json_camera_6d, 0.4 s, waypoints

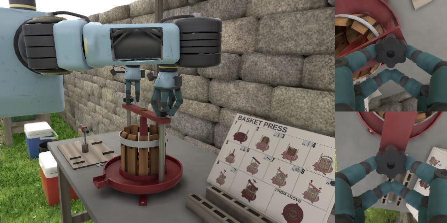R -2 4 824, -2 98 22, 66 -15 73, 25, tips 19 -20 130, 19 21 130, -19 5 124, -19 -5 124. L -143 -49 1043, -3 98 22, -12 -22 97, 26, tips 19 20 130, 19 -21 131, -19 -5 125, -19 5 125. Base. Camera 493, 3 -97 -22
{"right": {"position": [-0.002, 0.004, 0.824], "rotation": [-0.749, -0.161, 0.643, 0.662, -0.147, 0.735], "gripper": 0.025, "thumb": [0.019, -0.020, 0.130], "index": [0.019, 0.021, 0.130], "middle": [-0.019, 0.005, 0.124], "ring": [-0.019, -0.005, 0.124]}, "left": {"position": [-0.143, -0.049, 1.043], "rotation": [-0.993, -0.001, -0.122, -0.119, -0.222, 0.968], "gripper": 0.026, "thumb": [0.019, 0.020, 0.130], "index": [0.019, -0.021, 0.131], "middle": [-0.019, -0.005, 0.125], "ring": [-0.019, 0.005, 0.125]}, "base": [0.000, 0.000, 0.000]}

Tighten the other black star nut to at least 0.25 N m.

{"right": {"position": [-0.018, 0.004, 0.818], "rotation": [0.132, -0.215, 0.968, 0.991, 0.053, -0.123], "gripper": 0.010, "thumb": [0.019, 0.008, 0.115], "index": [0.019, -0.021, 0.103], "middle": [-0.019, -0.017, 0.108], "ring": [-0.019, 0.018, 0.108]}, "left": {"position": [-0.149, -0.046, 1.027], "rotation": [-0.657, -0.181, 0.732, 0.754, -0.127, 0.645], "gripper": 0.011, "thumb": [0.019, -0.004, 0.118], "index": [0.019, 0.018, 0.108], "middle": [-0.019, 0.014, 0.112], "ring": [-0.019, -0.015, 0.112]}, "base": [0.000, 0.000, 0.000]}
